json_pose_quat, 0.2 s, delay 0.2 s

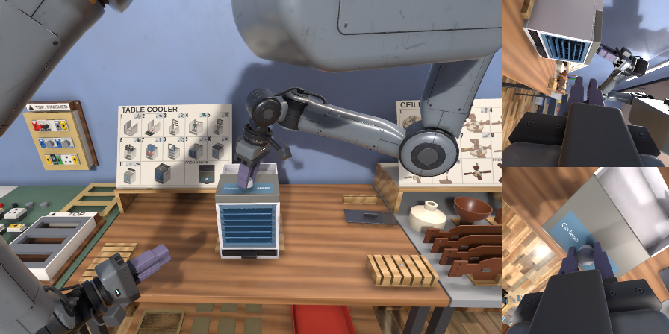R 311 57 247, 20 15 -97, 60 -80 0, 28. L 202 299 169, 38 -92 7, -2 7 100, 11. Base. Camera -309 277 608, 84 -32 -44, -36 -93 -3
{"right": {"position": [0.311, 0.057, 0.247], "rotation": [0.041, -0.941, -0.314, -0.122], "gripper": 0.028}, "left": {"position": [0.202, 0.299, 0.169], "rotation": [0.718, 0.669, 0.135, 0.138], "gripper": 0.011}, "base": [0.000, 0.000, 0.000]}

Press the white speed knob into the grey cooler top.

{"right": {"position": [0.311, 0.057, 0.242], "rotation": [0.042, -0.941, -0.314, -0.122], "gripper": 0.018}}
